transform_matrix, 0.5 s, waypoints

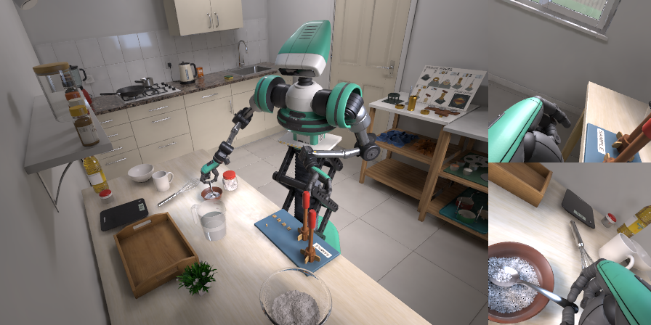R 421 -340 43, 6 -5 -100, 84 -53 7, 1, tips 18 34 106, 18 56 108, 7 44 67, -10 41 59, -21 40 54. L 296 240 141, 79 22 -57, 27 -96 -1, 38, tips 15 -10 124, 15 -83 125, 6 -43 74, -10 -40 66, -21 -39 60. Base. Camera 1156 683 855, -61 -62 -49, -67 73 -8
right matrix: 0.536 0.842 0.058 0.421 0.844 -0.535 -0.046 -0.340 -0.008 0.074 -0.997 0.043; gripper: 0.001; thumb: 0.018 0.034 0.106; index: 0.018 0.056 0.108; middle: 0.007 0.044 0.067; ring: -0.010 0.041 0.059; little: -0.021 0.040 0.054
left matrix: 0.552 0.266 0.790 0.296 0.147 -0.964 0.222 0.240 0.821 -0.006 -0.571 0.141; gripper: 0.038; thumb: 0.015 -0.010 0.124; index: 0.015 -0.083 0.125; middle: 0.006 -0.043 0.074; ring: -0.010 -0.040 0.066; little: -0.021 -0.039 0.060
base: 0.000 0.000 0.000

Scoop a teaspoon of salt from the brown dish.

right matrix: 0.478 0.832 0.282 0.420 0.771 -0.551 0.319 -0.340 0.421 0.065 -0.905 0.040; gripper: 0.000; thumb: 0.019 0.039 0.104; index: 0.019 0.052 0.106; middle: 0.007 0.044 0.068; little: -0.021 0.040 0.055
left matrix: 0.554 0.264 0.790 0.296 0.145 -0.965 0.220 0.239 0.820 -0.007 -0.573 0.141; gripper: 0.039; ring: -0.010 -0.039 0.065; little: -0.021 -0.039 0.059
